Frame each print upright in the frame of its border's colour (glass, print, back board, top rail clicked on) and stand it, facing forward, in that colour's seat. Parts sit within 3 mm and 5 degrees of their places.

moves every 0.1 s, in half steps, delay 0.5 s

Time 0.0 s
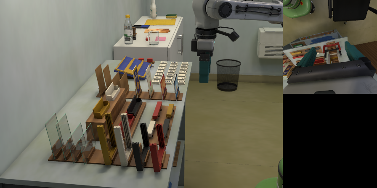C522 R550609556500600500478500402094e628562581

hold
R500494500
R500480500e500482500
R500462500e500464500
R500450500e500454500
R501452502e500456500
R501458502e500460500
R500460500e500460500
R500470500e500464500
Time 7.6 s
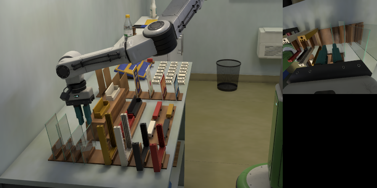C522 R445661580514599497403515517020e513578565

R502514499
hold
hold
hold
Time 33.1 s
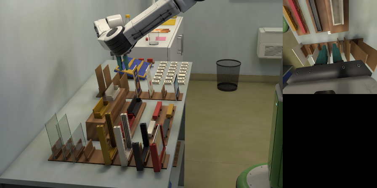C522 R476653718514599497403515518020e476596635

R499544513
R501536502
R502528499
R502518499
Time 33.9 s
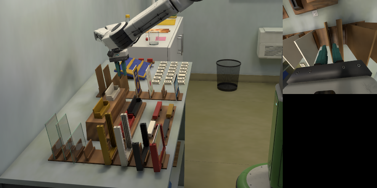C522 R472668742514599497403515518020e479597663

hold
hold
R500498500500500500496
R500498500500500500496
R500498500500500500496
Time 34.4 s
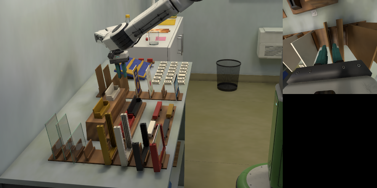C522 R473671742514599498403514518020e480598663

R500500500500500500497
R500500500500500500497
R500500500500500500497
hold
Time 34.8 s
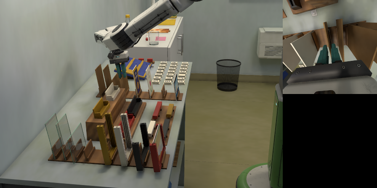C522 R472671742514599498403514518012e480598663

R497500499500500500497
hold
R497494499
R496484500500500500505
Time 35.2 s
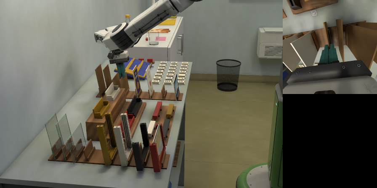C522 R473671742514599498403515518003e480598663

R494464500
R490442497
R492424484
R495416465e473472457
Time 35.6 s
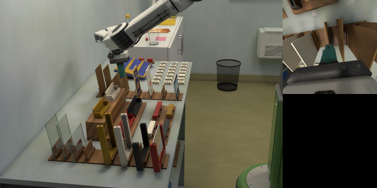C522 R473671742515599498403515518002e480598663

R501418442500500500500
R504430419
R510446402
R513458394e498498398
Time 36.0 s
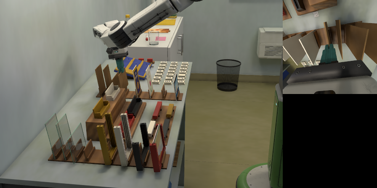C522 R471662741514599498403515518002e478596662

R516468389e494480393
R515476387e501478390
R514482385e509474388
R512486386e513466388
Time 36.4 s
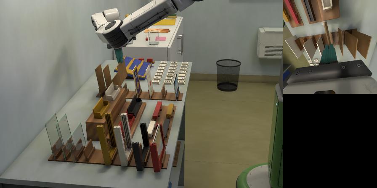C522 R472646728514599498403514518002e474592649

R510488385e526472388
R507490384e540484391
R505490385e551486393
R505492385e558484394
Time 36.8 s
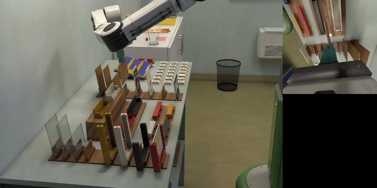C522 R475640704514599498403514518002e473590627

R510490385
R515488387
R519488388498500501500
R521488387
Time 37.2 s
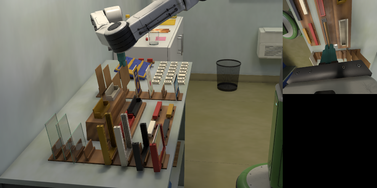C522 R477637680514599498403514518002e479585603

R524490388
R525490390
R526490389
R528488389e610456441
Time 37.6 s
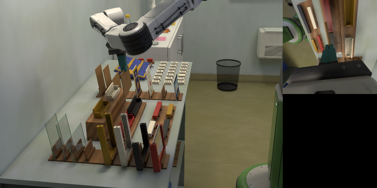C522 R480635656514599498403514518002e494581581

R528490389e613452448
R529492391e614460461
R529494391e612466473
R531496390e608462480
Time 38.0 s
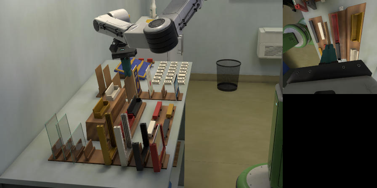C522 R484633635513599498403514518002e514575564

R531500390e603466489
R533504389
R530510394
R531518402e576504509
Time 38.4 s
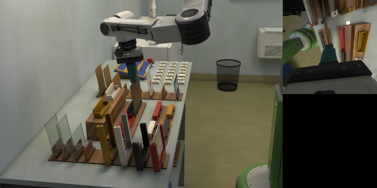C522 R491631609513599498403514518002e539566553

R527528424
R521538449
R513538472
R507532489
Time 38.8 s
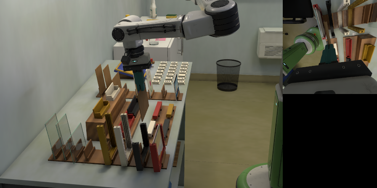C522 R498632586514599498403514518002e561560551

R502520499
R501508502
hold
hold
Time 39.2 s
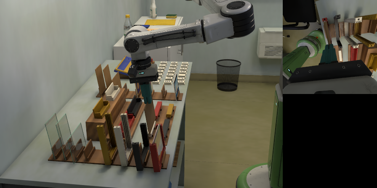C522 R504638571514599497403514518002e573561553

R503502501
R504504500
R504508500
R504508500
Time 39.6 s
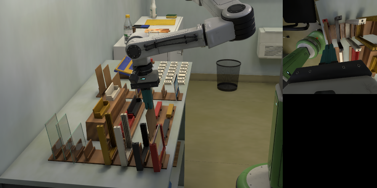C522 R504642571514599497403514518002e574564554

R502510499
R502510499
R500508500
R500506500
R500504500
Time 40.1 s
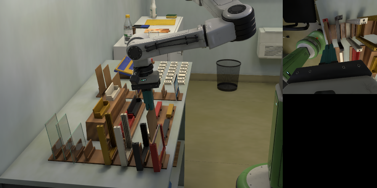C522 R505643571514599497403514518002e574564554

hold
hold
R503514501
R504530500
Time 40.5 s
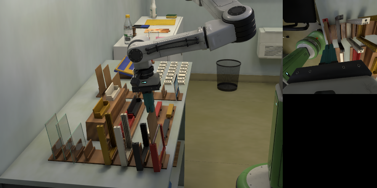C522 R505645571514599497403514518002e575565554

R508544499
R507550497
R508554499
R508554499
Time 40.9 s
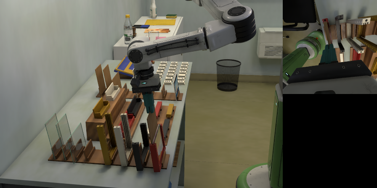C522 R505646571514599497403514518002e575566554

R506546500
R504536499
R504524499
R502512499
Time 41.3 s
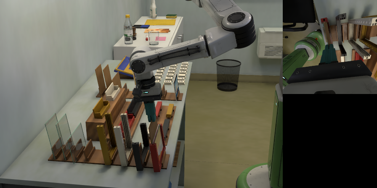C522 R506654570514599497403514518002e575570556

hold
R500500500
hold
hold
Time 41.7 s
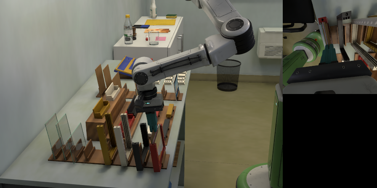C522 R508665570514599497403514518002e575576557

R500500500500500500540
R500500500500500500540
R500500500500500500540
R500498500500500500540
R500498500500500500540
R500500500500500500536
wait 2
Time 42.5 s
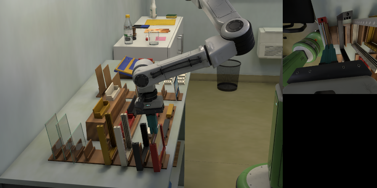C522 R508666570514599497403514518002e575576558

hold
hold
R500494500
R498484501
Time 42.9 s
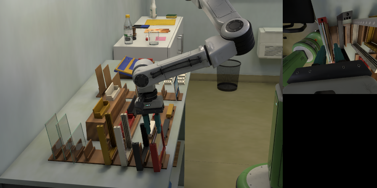C522 R508666570514599497403514518032e575576558

R496470506
R494456517
R493454537
R491460561501500502500
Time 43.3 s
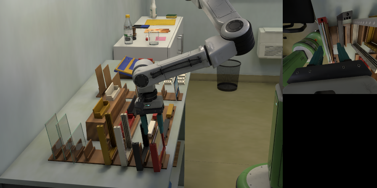C522 R508666570514599497403514518046e575576558

R491474583
R495492598501500502500
R498510608501500502500
R499524610501500504500
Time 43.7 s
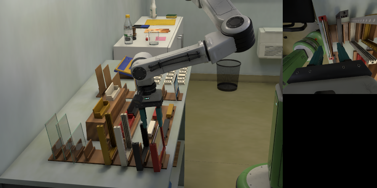C522 R507659572514599497403514518046e575574557

R499532610502500506500
R498534608502500506500
R500536607501500504500e459570533
R502536606501500504500e460572541
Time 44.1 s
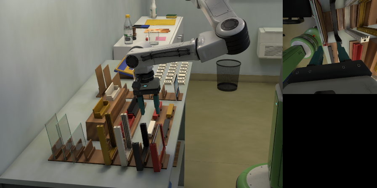C522 R505655590512599497402512518046e571575556

R504534607502500506500e461570545
R509528608500500506500e462566547
R515524608500500506500e464566552
R520520608502500506500e466562556
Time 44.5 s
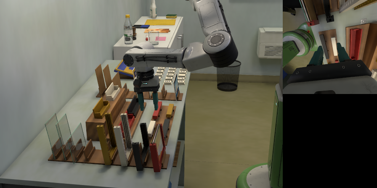C522 R505662613509600498402509518046e562587560

R523520607e468562561
R526520608501500504500e471560569
R527526605501500504500e476558571
R527532599501500504500e464546567
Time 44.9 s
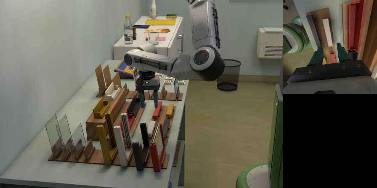C522 R505668633505600499402505518046e554602569

R524538585e457534557
R519542566
R511540541
R505530519
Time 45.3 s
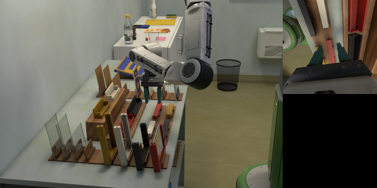C522 R510673659501600500402501518046e547615582

R500518506
hold
hold
hold
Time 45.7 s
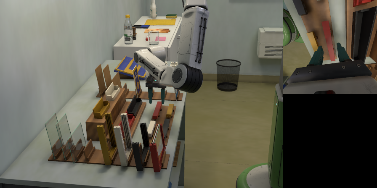C522 R515682675500600500402500518046e540623595

R501510497
R501520497
R501528497
R500528500e506502504
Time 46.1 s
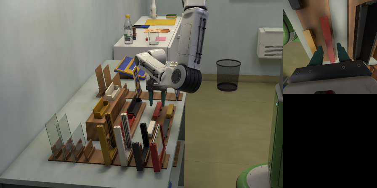C522 R515685677500600500402500518046e539625597

R500520500
R500512500
hold
hold
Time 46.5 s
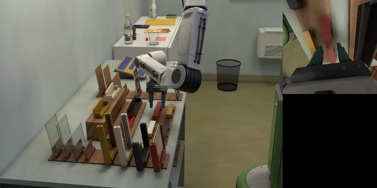C522 R515688677500600500402500518046e539624597

hold
R500500500500500500460
R500500500500500500460
R500500500500500500460
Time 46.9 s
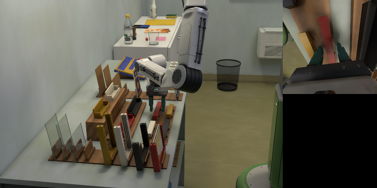C522 R515692677500600500402500518046e540625597

hold
R500498500500500500463
hold
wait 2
R500494500
